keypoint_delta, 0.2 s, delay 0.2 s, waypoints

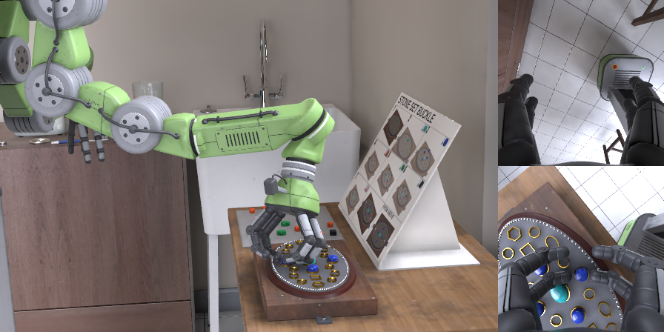R 35 493 1351, -23 91 -35, -83 0 55, 27, tips 18 -21 131, 18 21 130, -18 19 129, -18 -20 129. L -458 455 2162, 0 100 0, 48 0 -88, 126, tips 18 74 147, 18 -74 147, -18 -74 147, -18 74 147. Base. Camera 541, -1 23 97, 100 4 0

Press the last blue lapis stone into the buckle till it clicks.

R500496500495500502503500497t500501500i500500500m500501500r500499500 L499500501500500499500501499 B500500500
